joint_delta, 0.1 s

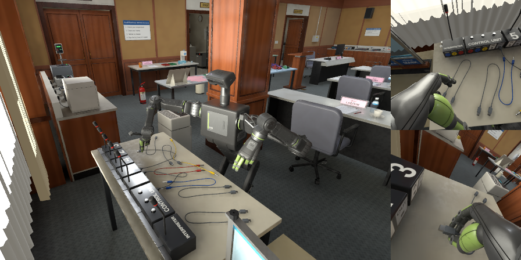R joints 106 66 -127 108 -108 102 -11, 376 -461 845, 11 -11 -99, -56 -83 3, 9, tips 15 34 124, 24 59 125, 6 57 125, -10 40 61, -21 40 55. L joints 72 77 -37 106 -78 102 -137, 379 343 1079, -33 -36 -87, -93 -1 36, 96, tips 15 12 123, 23 -106 124, 6 -106 125, -10 -40 66, -21 -39 60. Torso joints 363. Base. Camera 1225 779 1642, -69 -60 -40, -65 76 0

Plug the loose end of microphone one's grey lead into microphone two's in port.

R486453510481506494480491t502515495i498492497m500493497r500500498l500500498 L500500500501500500500500t500500500i499500500m500500500r500500500l500500500 B500500500
